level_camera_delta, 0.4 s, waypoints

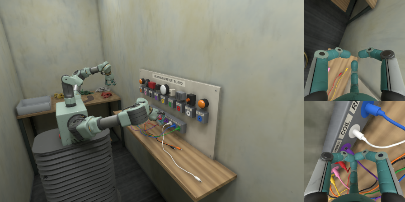R 60 544 1144, 61 72 33, -64 69 -34, 1, tips 0 -7 129, 9 3 133, -9 4 132. L -414 357 1670, 1 81 58, 1 -58 81, 22, tips 0 19 133, 16 -10 133, -17 -9 133. Base. Camera 640, -1 31 95, 100 4 0

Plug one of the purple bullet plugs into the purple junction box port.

R506498502500500500499t500503498i488495492m511495492 L500500500500500500499t500500500i500500500m500499500 B500500500
